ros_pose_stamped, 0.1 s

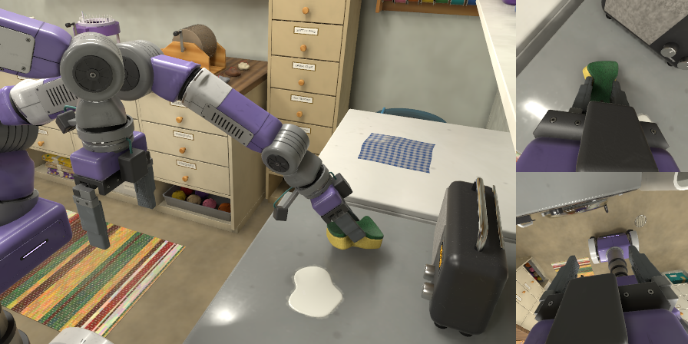R 424 67 199, 0 0 -100, 0 -100 0, 94. L 715 369 57, 58 25 -77, 43 -90 4, 36. Camera 793 -295 553, -34 80 -50, 92 40 0
right_pose: {position: {x: 0.4242, y: 0.0665, z: 0.1988}, orientation: {x: -1.000, y: 0.000, z: 0.000, w: 0.000}}
right_gripper: {position: 0.0940}
left_pose: {position: {x: 0.7147, y: 0.3692, z: 0.0575}, orientation: {x: -0.917, y: -0.215, z: -0.332, w: 0.058}}
left_gripper: {position: 0.0362}

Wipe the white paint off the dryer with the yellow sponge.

right_pose: {position: {x: 0.4242, y: 0.0666, z: 0.1988}, orientation: {x: -1.000, y: 0.000, z: 0.000, w: 0.000}}
left_pose: {position: {x: 0.7093, y: 0.3095, z: 0.0575}, orientation: {x: -0.933, y: -0.135, z: -0.332, w: 0.028}}
left_gripper: {position: 0.0348}
